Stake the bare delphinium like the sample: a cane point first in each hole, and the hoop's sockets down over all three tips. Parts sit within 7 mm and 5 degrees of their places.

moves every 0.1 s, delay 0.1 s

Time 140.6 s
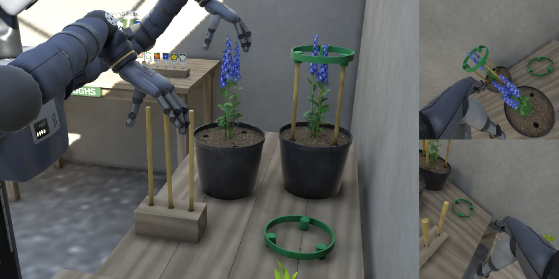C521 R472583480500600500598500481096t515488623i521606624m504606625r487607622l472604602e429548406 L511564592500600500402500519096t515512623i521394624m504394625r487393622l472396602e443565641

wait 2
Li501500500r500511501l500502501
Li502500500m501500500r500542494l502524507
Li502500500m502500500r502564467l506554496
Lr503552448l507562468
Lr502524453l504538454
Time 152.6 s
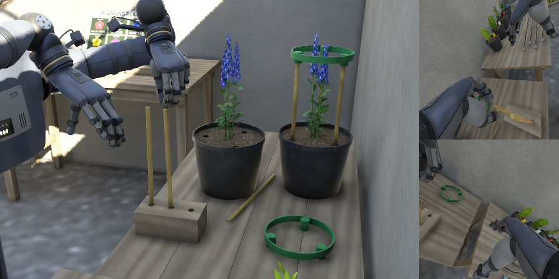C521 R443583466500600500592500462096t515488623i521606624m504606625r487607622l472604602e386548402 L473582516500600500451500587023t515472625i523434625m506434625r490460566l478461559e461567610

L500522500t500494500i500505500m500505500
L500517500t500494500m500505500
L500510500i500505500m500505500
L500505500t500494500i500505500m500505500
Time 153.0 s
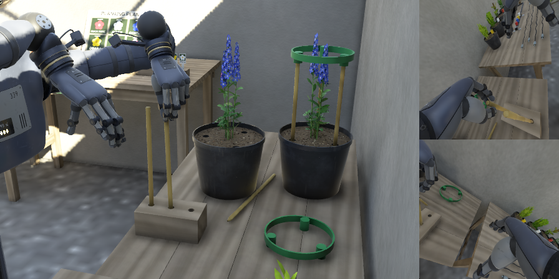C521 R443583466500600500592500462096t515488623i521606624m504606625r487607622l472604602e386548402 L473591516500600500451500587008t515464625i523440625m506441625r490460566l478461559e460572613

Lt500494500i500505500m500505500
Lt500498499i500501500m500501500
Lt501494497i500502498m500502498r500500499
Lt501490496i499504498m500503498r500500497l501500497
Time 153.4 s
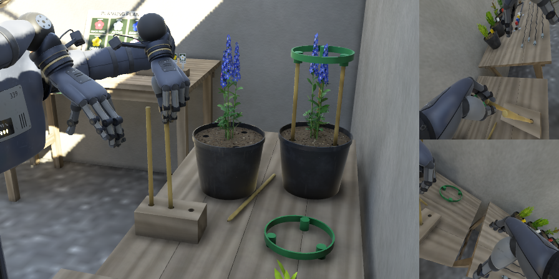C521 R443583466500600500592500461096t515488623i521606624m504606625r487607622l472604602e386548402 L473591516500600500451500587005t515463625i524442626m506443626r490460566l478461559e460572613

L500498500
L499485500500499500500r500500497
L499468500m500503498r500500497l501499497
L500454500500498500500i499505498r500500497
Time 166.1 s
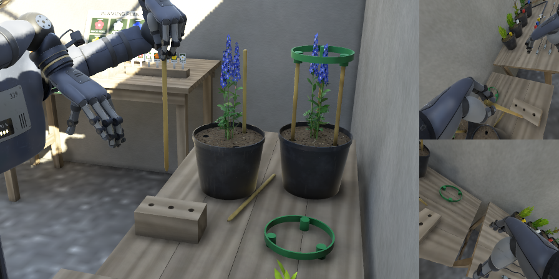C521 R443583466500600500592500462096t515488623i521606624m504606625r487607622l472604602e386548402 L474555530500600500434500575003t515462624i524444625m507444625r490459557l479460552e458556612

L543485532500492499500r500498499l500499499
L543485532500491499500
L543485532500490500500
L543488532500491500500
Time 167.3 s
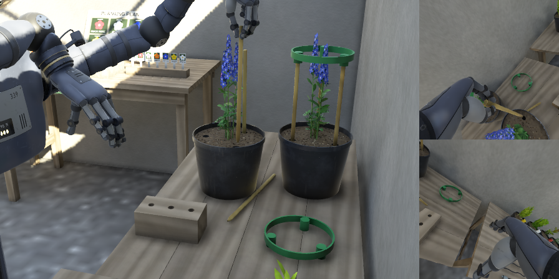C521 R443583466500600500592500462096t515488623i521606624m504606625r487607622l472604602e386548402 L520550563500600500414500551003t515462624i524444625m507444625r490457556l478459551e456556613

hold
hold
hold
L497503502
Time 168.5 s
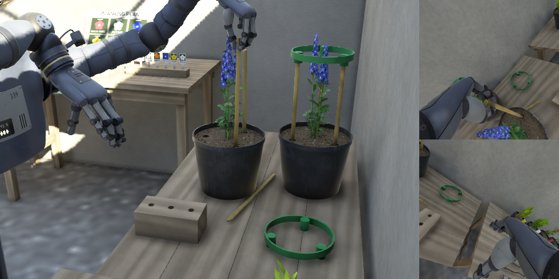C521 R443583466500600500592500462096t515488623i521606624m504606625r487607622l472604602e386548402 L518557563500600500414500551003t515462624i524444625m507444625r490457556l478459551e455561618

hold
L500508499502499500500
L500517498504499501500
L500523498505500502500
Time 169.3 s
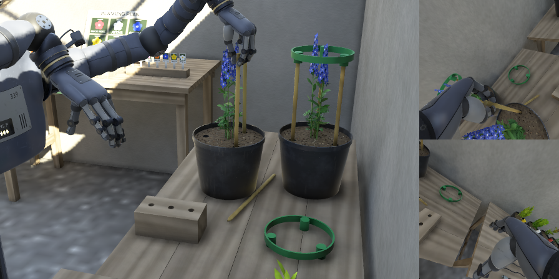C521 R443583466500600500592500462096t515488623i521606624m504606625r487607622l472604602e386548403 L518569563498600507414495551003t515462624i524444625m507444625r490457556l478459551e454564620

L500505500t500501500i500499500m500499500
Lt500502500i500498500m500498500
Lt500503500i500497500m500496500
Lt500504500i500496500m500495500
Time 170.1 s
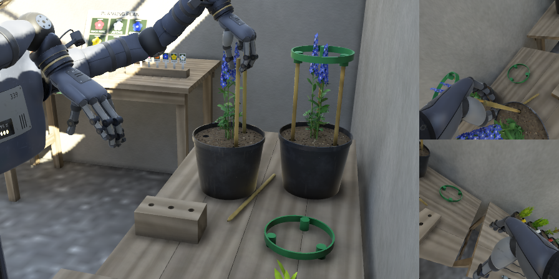C521 R443583466500600500592500462096t515488623i521606624m504606625r487607622l472604602e386548403 L518571563498600507414495551022t515472625i524434625m507434625r490458558l478459553e454565621

L500499500t500501500r500499504l500500503
L500490500r500500502l500500502
L500479499r500500502
L498470491501500499500
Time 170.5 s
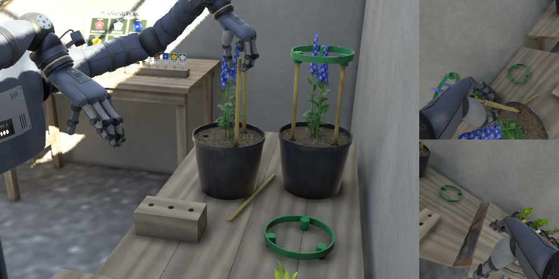C521 R443583466500600500592500462096t515488623i521606624m504606625r487607622l472604602e386548403 L518569563498600507414495551027t515474625i524432625m507432625r490458564l478460557e454565621

L497469482503499497500r500501501l501500501
L495479470505497495500r500501501
L494492463506496494500
L494499467505497495500r500500501l500501501
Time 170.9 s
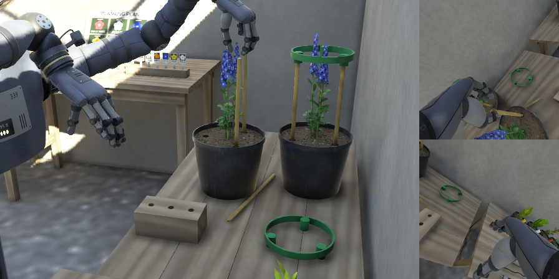C521 R443583466500600500592500461096t515488623i521606624m504606625r487607622l472604602e386548403 L517558554503599512412497548027t515474625i524432625m507432625r490460565l479460559e459557610

L496501477503498497500
L498501489
hold
L500500500
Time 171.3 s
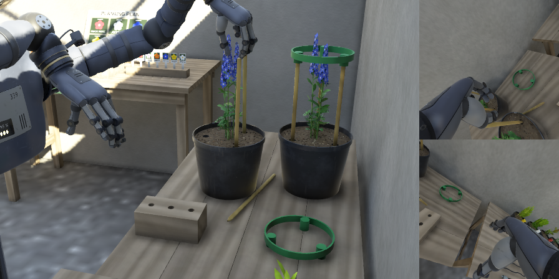C521 R443583466500600500592500462096t515488623i521606624m504606625r487607622l472604602e386548403 L515558545506599516411498546027t515474625i524432625m507432625r490460566l479461560e460556606

hold
hold
Lt500504500i500495501m499503499
Lt500514502i498483503m498515488
Lt500526501i495473501m499523470
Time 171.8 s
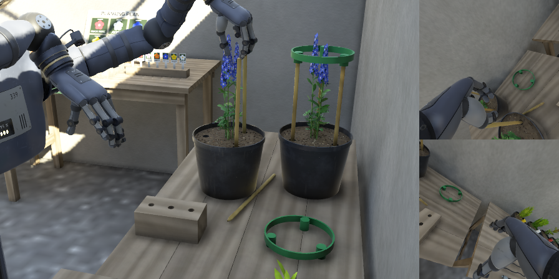C521 R443583466500600500592500462096t515488623i521606624m504606625r487607622l472604602e386548403 L516558545506599516411498546029t515476625i524429626m506434624r490460566l479461560e460556606

Lt501530499i494470497m500519458
Lt500525497i494479496m501508467
Lt500515497m501501479
Li498496499
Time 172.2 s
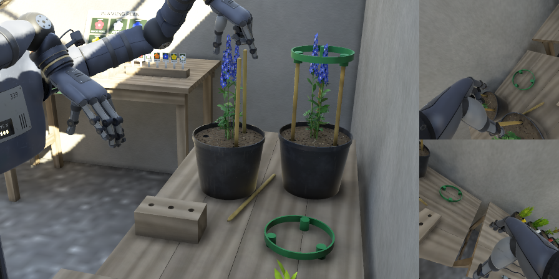C521 R443583466500600500592500462096t515488623i521606624m504606625r487607622l472604602e386548403 L516558545506599516411498546067t515508624i517396624m506456581r490460566l479461560e460556606

hold
L499501499501500499500t500493501i499503501
L499512493t500485501i499511501
L498525486502499498500t500485499i499512501e502507501
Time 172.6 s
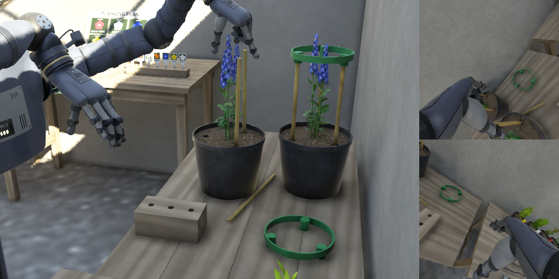C521 R443583466500600500592500462096t515488623i521606624m504606625r487607622l472604602e386548403 L515558545507598516411499546067t515508624i515397624m506456575r490460566l479461560e460556606

L498538479504498497500t500488494i500512498e503510500
L497546475504498496500t500489488i500512490
L497551475504498496500t501489484i501513482
L498552478504498496500t501490488i501511485
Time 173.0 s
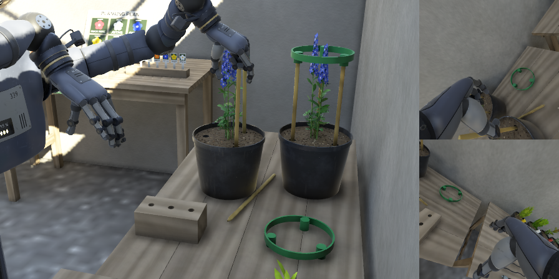C521 R443583466500600500592500462096t515488623i521606624m504606625r487607622l472604602e386548402 L514576536511597522410501544039t515490616i515416620m506456575r490460566l479461560e462561606

L499554484503499497500t501488493i501509492
L500555489502499498500t501490497i502510498e503520500
L501556496t501495499i501505500e500519505
L501555501t500499500i501505500
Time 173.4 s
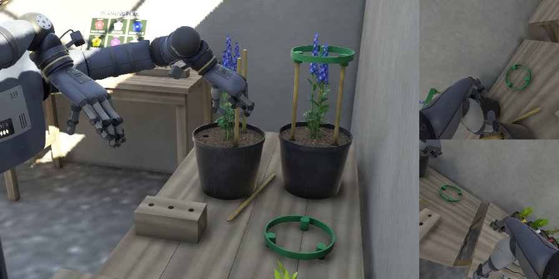C521 R443583466500600500592500462096t515488623i521606624m504606625r487607622l472604602e386548402 L514599530515595526409503542019t517477606i517429608m506456575r490460566l479461560e464569604

L502556503i500504500
L503556505
L503556505t500497500i500502500
L502555505t500499499
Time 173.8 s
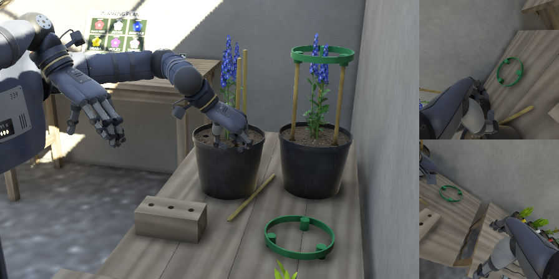C521 R443583466500600500592500462096t515488623i521606624m504606625r487607622l472604602e386548402 L515623531515595526409502542017t517476607i517433608m506456575r490460566l479461560e464579607

L503555505t501497499i501504499m500500498r500500498l500499498e497519503
L503555505t500500499i500501500m500500499r500501500l501500500e497518502
L502555505t500498500i500502499m500500499r500500499l501500499e497520500
L502553505i499498500m500500501r500500501l500500501e497521499
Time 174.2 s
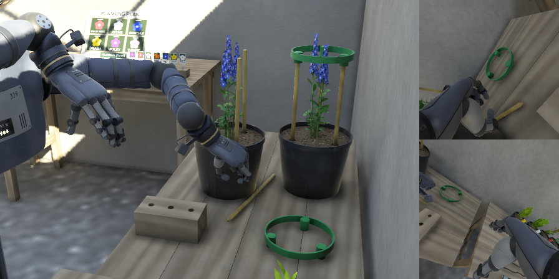C521 R443583466500600500592500462096t515488623i521606624m504606625r487607622l472604602e386548402 L517647533515595526409502542013t517474606i518435607m506456573r490460565l479461559e463588608

L502543504e498517497
L501530502
L501515501
L500505501
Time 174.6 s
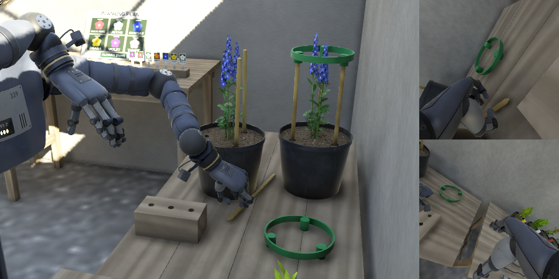C521 R443583466500600500592500462096t515488623i521606624m504606625r487607622l472604602e386548402 L517664535514595526409502542013t517473606i517434607m506456574r490460566l478461560e462596606

hold
hold
L500508498
L499518497499500500500
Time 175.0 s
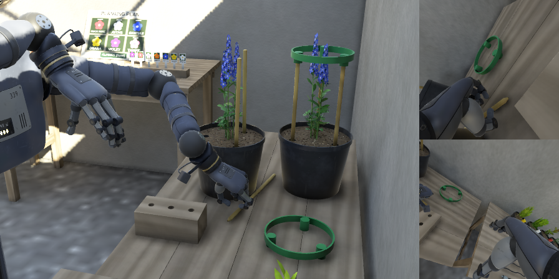C521 R443583466500600500592500462096t515488623i521606624m504606625r487607622l472604602e386548402 L517665535515595526409503542013t517473606i517434607m506456574r490460566l478461560e462596606

L499521498
L499517500
L499509500
hold
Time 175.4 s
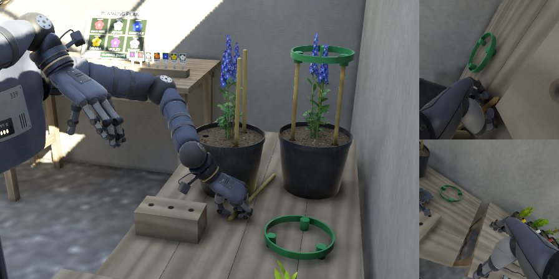C521 R443583466500600500592500462096t515488623i521606624m504606625r487607622l472604602e386548402 L517673534515596525409503542013t517473606i517434607m506456574r490460566l478461560e461600605

L500501500t501500501
Lt501496501i500504501
hold
Lt501496500i501505500
Li501505500
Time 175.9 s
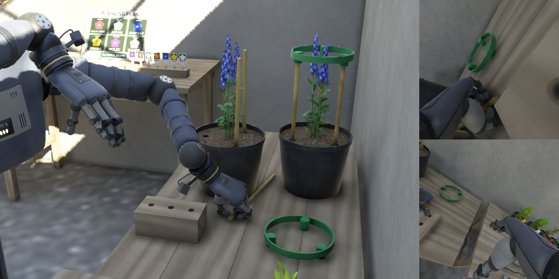C521 R443583466500600500592500462096t515488623i521606624m504606625r487607622l472604602e386548402 L517673534515596525409503542009t517470607i518436608m506456574r490460566l478461560e461600605

Lt500498500i500505500
Lt500498500i500505500
Lt500497500i500505500
Lt500497500i500505500
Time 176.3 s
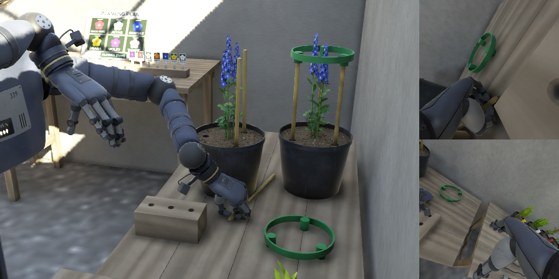C521 R443583466500600500592500462096t515488623i521606624m504606625r487607622l472604602e386548402 L517673534515596525409503542003t517467606i518442608m506456574r490460566l478461560e461600605

Lt500501500i500500501
Lt501499499i501502499m500500499r500500499l501500499
Lt501498498i501503498m500500497r500500497l501500497
Lt501496498
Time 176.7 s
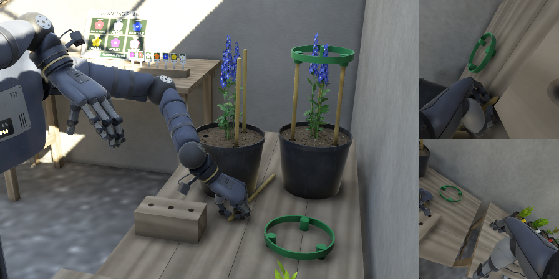C521 R443583466500600500592500462096t515488623i521606624m504606625r487607622l472604602e386548402 L517672534515596525409503542003t517467606i519443608m506456574r490460566l478461560e461600605

Li500504499m500500497r500500497
Lt500497499m500500497r500500497l500500498
Lm500500497l500500498
Lm500500497r500500497l500499498
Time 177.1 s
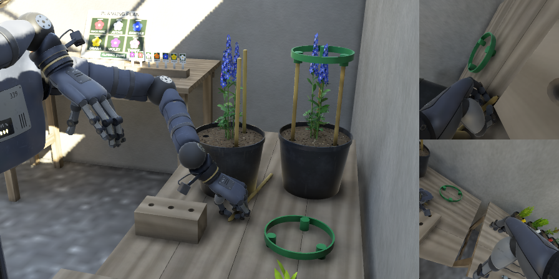C521 R443583466500600500592500462096t515488623i521606624m504606625r487607622l472604602e386548402 L517673534515596525409503542001t518466606i519443607m506456570r490460562l479461556e461601605

L500502501m500500497r500500497l501499498
L500501501
L500497501m500500497r500499498l500499498
L500494499
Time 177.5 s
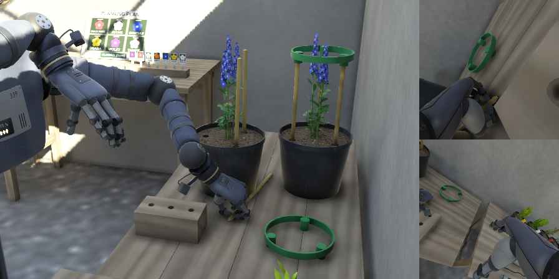C521 R443583466500600500592500462096t515488623i521606624m504606625r487607622l472604602e386548402 L517672534515596525409503542001t518466606i518443608m507456566r490460559l479460554e461600605

L500493492499499501500t500498499m500499499
L500494483497498502500t500499499i500502498m500500501r499499500
L500496472495496503500m500500502r499499501l500500501e508501480
L499498463493494504500r500500502l500501502e509503473
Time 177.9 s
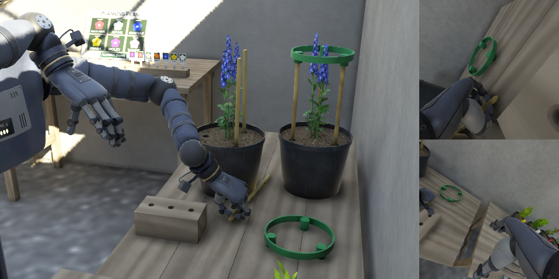C521 R443583466500600500592500462096t515488623i521606624m504606625r487607622l472604602e386548402 L517670527511597521408502539001t518466606i518443608m507456566r490459558l478459553e463600600

L498499459492494504500t500499500m500500502e508506470
L496499458493495503500e507507469
L493499458494497502500
L491499458495499502500
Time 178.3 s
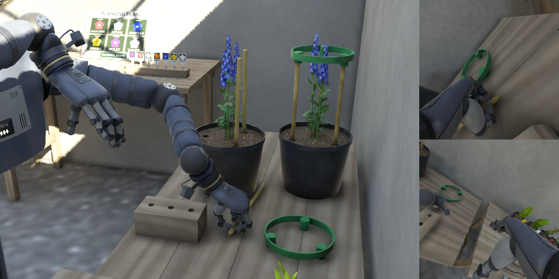C521 R443583466500600500592500462096t515488623i521606624m504606625r487607622l472604602e386548402 L515670511505599513405501532002t518466606i518443607m507456567r490459560l478460554e466602590

L490500459495500502500
L490501459495500501500
L489501460495500501500e501504469
L489500460496499501500
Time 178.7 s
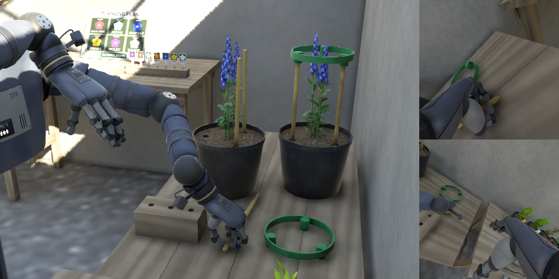C521 R443583466500600500592500461096t515488623i521606624m504606625r487607622l472604602e386548403 L511670493503600506405501531002t518466606i519443607m507456568r490459560l478460554e466606577

L490500463496499501500
L491502469496500501500
L495505481
L498507491499500501500i500502499
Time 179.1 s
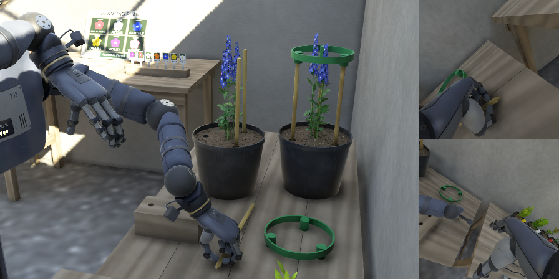C521 R443583465500600500592500461096t515488623i521606624m504606625r487607622l472604602e386548403 L507671478501600500405501531002t518466606i519443607m507456568r490459560l478460554e466608565

L499505497t500499500i500501500
L499502499t500501500i500499500
Lt500503500i500498500
Lt500504500i500496500
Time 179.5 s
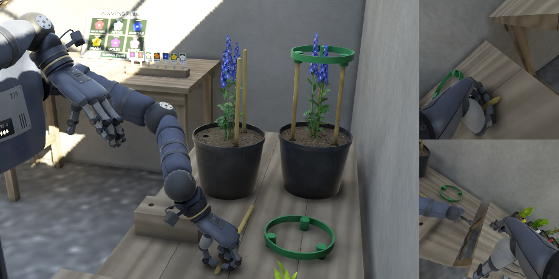C521 R443583466500600500592500462096t515488623i521606624m504606625r487607622l472604602e386548402 L506673477500600500405500531003t517467607i518442607m507456568r490459560l478460554e465609562

Lt500505500i499495500
Lt500504500i499493500m500500503r500500502l500500502
Lm500501505r500502503l500500503
Lr500502503
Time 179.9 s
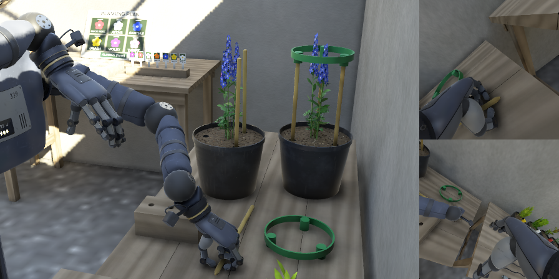C521 R443583466500600500592500462096t515488623i521606624m504606625r487607622l472604602e386548402 L506673477500600500405500531011t517472606i518436607m507456569r490459561l478460555e465609562

Lm500500503r500501503
L500498500i500499500m500500502l500500502
L501487502
L502477506r500499502
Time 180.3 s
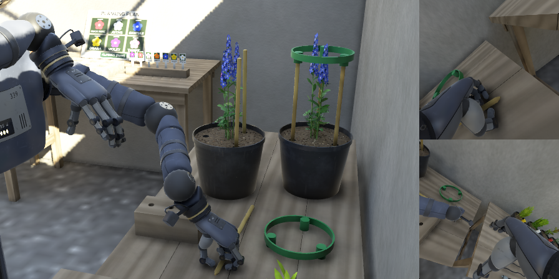C521 R443583466500600500592500462096t515488623i521606624m504606625r487607622l472604602e386548402 L506672477500600500405500531013t518473606i518434607m507457573r490461564l478460558e465609563

L506478518l501501501e506487520
L510485532e505489531
L513493542500500500500e502493539
L515498545e500494540
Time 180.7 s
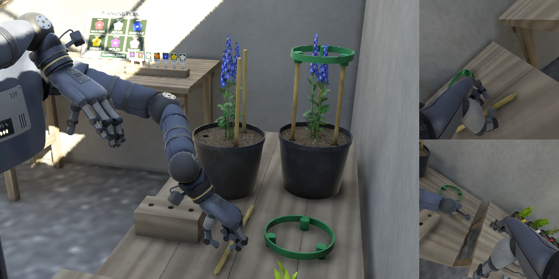C521 R443583466500600500592500462096t515488623i521606624m504606625r487607622l472604602e386548402 L510664489500600500405500531013t518473606i518433607m507457574r490460566l479461559e467604575

L514500545e498494538
L513500541
L510500532
L507500522
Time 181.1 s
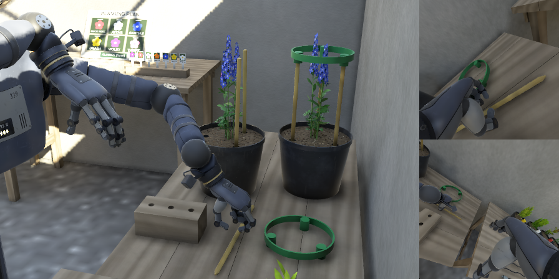C521 R443583466500600500592500462096t515488623i521606624m504606625r487607622l472604602e386548402 L515664505500600500405500531013t518473606i518433607m507457574r490460566l479461559e466602587

L503500510
hold
L500500500
hold
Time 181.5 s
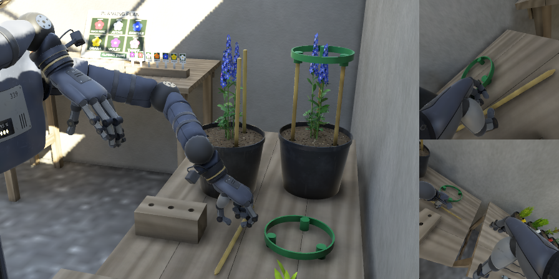C521 R443583466500600500592500461096t515488623i521606624m504606625r487607622l472604602e386548402 L517664509500600500405500531013t518473606i518433607m507457574r490460566l479461559e465602592

L500501500
L502508500500502500500
L503515499500503500500
L503516499500502500500
L501514499500501500500
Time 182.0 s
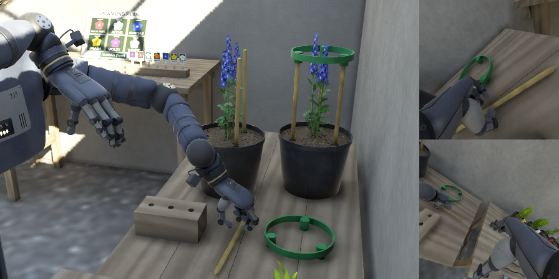C521 R443583466500600500592500462096t515488623i521606624m504606625r487607622l472604602e386548402 L518668509500600500406500533013t518473606i518433607m507457574r490460566l479461559e465604591

L500512500
L500511500
L500507500
hold
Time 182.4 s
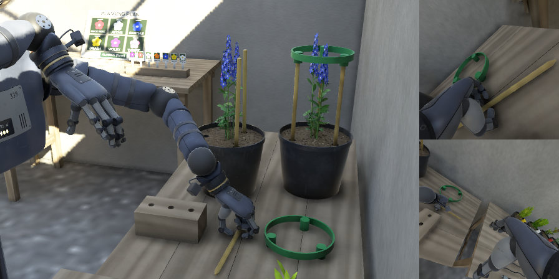C521 R443583466500600500592500462096t515488623i521606624m504606625r487607622l472604602e386548402 L518673509500600500406500534013t518473606i518433607m507457574r490460566l479461559e464606590

hold
Lt500496500i500504501
Lt500495500
Li500504501
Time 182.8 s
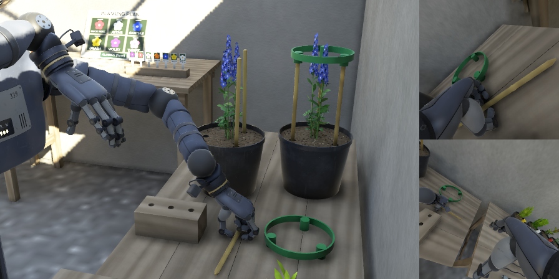C521 R443583466500600500592500462096t515488623i521606624m504606625r487607622l472604602e386548402 L518673508500600500406500534010t517471606i518435607m507457574r490460566l479461559e464606590

Li501505500
Li501505500
Lt500499500i501505500
Lt500498500i500505500
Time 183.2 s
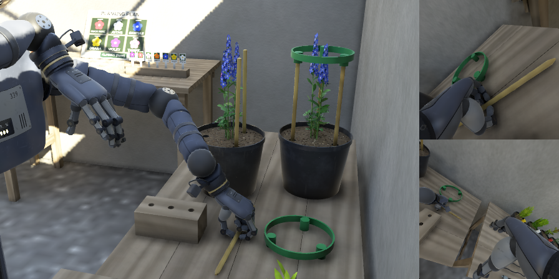C521 R443583466500600500592500462096t515488623i521606624m504606625r487607622l472604602e386548402 L518673508500600500406500534004t517468606i519441608m507457574r490460566l479461559e464606590

Lt500497500i500505500
Lt500500499i499500500
Lt500498498i500502498m500500499r500500499l500500499
Lt501497498m500500497r500500497l500500497
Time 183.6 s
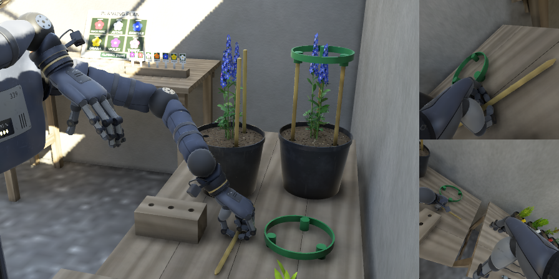C521 R443583466500600500592500462096t515488623i521606624m504606625r487607622l472604602e386548402 L518673508500600500406500534002t517467607i518443608m507457574r490460566l479461559e464606590

Li501503499l501500497
L500500500m500500497r500500497
L500496500t500497499i501504499m500500497r500500497l501499498
L500492500m500500497l500500498
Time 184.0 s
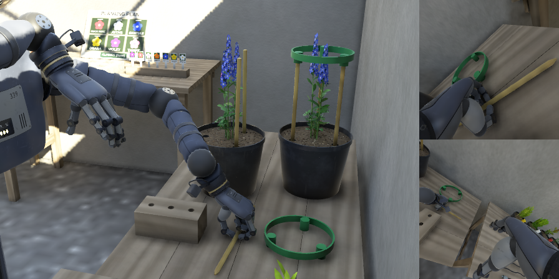C521 R443583466500600500592500462096t515488623i521606624m504606625r487607622l472604602e386548402 L518673509500600500406500534001t518466606i519443607m507457570r491460563l479461556e464606590

L501488500m500500497r500500497l500500498e503492501
L501487500t500496499m500500497r500500497l500500498
L500484499
L499481499
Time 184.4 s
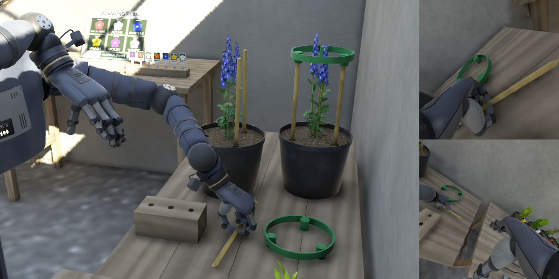C521 R443583466500600500592500462096t515488623i521606624m504606625r487607622l472604602e386548402 L518668509500600500406500534001t517466606i519444608m507457567r491460559l479460554e465604591

L500476500m500499498r499499499l500499499
L500475501
L500483500
Lr500498499l500499499
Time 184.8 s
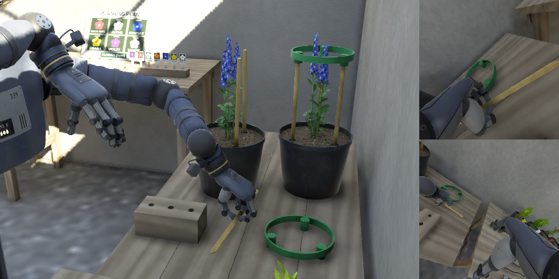C521 R443583466500600500592500462096t515488623i521606624m504606625r487607622l472604602e386548403 L518658509500600500406500534001t517466606i519443608m507456564r490459558l479459553e466599592

hold
hold
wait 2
L500489500501503496500
L500477500502507492500
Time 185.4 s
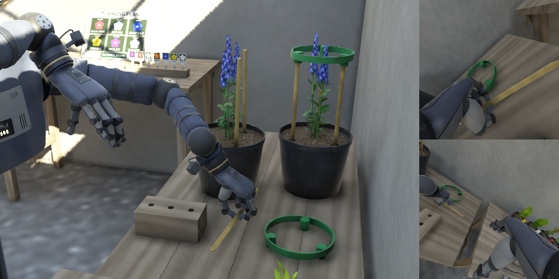C521 R443583466500600500592500462096t515488623i521606624m504606625r487607622l472604602e386548403 L518658508500600500406500534001t517466607i519443608m507456564r490458557l478459552e466599592

L499467501503510489500e500484512
L499462501503511487500e500481513
L499459501504512486500
L499459501504512486500
